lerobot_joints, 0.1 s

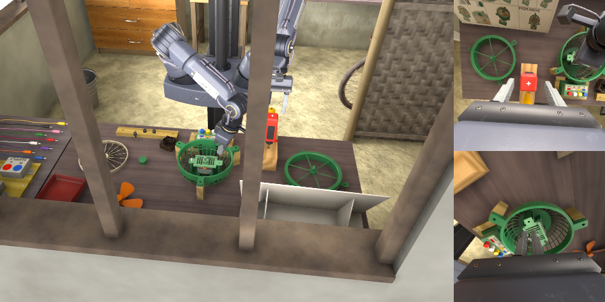R joints -22 71 24 67 -47 80 -10, 484 60 129, -9 -24 -97, 94 -34 0, 8. L joints -18 5 -14 124 -30 41 22, 389 232 255, 26 0 -97, -1 -100 0, 64. Torso joints 580. Base. Camera 1511 174 1085, -73 -7 -68, -10 99 1
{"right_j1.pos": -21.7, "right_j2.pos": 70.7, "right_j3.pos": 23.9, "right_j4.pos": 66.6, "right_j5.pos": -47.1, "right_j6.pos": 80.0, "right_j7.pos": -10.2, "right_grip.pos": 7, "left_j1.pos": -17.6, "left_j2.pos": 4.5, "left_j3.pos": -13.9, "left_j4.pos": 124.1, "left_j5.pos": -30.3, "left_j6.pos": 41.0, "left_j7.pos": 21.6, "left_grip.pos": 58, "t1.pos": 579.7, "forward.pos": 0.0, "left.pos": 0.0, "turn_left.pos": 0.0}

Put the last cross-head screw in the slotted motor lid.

{"right_j1.pos": -21.6, "right_j2.pos": 71.1, "right_j3.pos": 23.8, "right_j4.pos": 66.7, "right_j5.pos": -47.2, "right_j6.pos": 79.5, "right_j7.pos": -10.1, "right_grip.pos": 0, "left_j1.pos": -17.6, "left_j2.pos": 4.6, "left_j3.pos": -13.9, "left_j4.pos": 124.1, "left_j5.pos": -30.3, "left_j6.pos": 41.0, "left_j7.pos": 21.6, "left_grip.pos": 58, "t1.pos": 579.7, "forward.pos": -0.2, "left.pos": 0.0, "turn_left.pos": 0.0}
